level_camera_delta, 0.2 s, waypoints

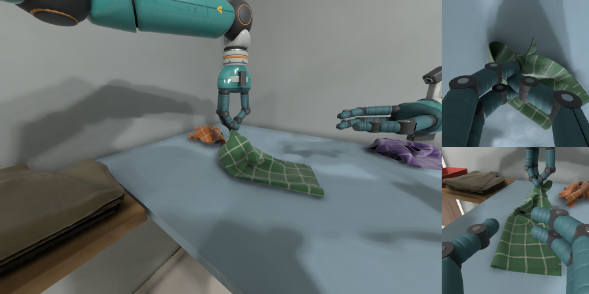R 267 67 293, -97 15 17, 17 1 98, 35, tips 0 -27 145, 12 25 147, -12 25 147. L 36 98 404, 1 100 -1, 91 -1 41, 0, tips 0 0 141, 12 -4 146, -12 4 142. Base. Head 10 22. Camera 172, 0 38 93, 100 0 0

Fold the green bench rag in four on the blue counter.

R497500501501500501501t500500500i500500500m500500500 L501480496500500500500t500481487i500521488m500511493
